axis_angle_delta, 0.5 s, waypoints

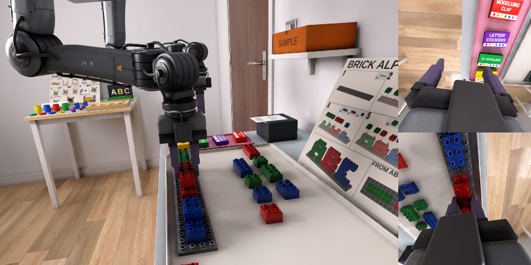R 279 -327 835, 0 0 -100, -99 -12 0, 30. L 319 140 881, 0 0 -100, 0 -100 0, 94. Base. Camera 323 -821 1062, -2 96 -28, 100 0 -7

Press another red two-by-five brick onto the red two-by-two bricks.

right position: 0.0 0.1 -0.4; rotation: 0.42 -0.45 -0.79 0.1; gripper: 1.6
left position: 0.0 0.0 0.0
base: 0.0 0.0 0.0
